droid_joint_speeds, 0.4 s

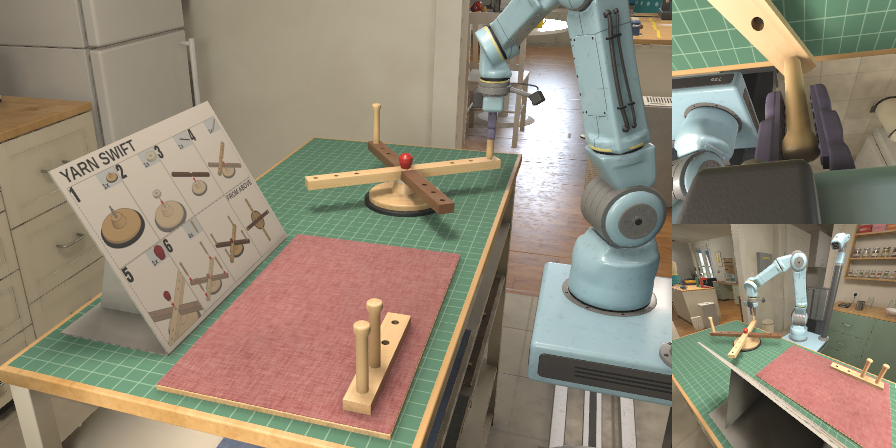R joints -23 12 -73 121 -5 65 -81, 328 -237 140, 0 -2 -100, 12 -99 2, 19. Torso joints 454. Base. Camera 152 1213 551, 32 -86 -40, -94 -34 -2

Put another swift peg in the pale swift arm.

[0.03, 0.02, 0.02, 0.02, 0.04, -0.03, -0.02, 0.99, 0.000, 0.000, 0.000, 0.000]
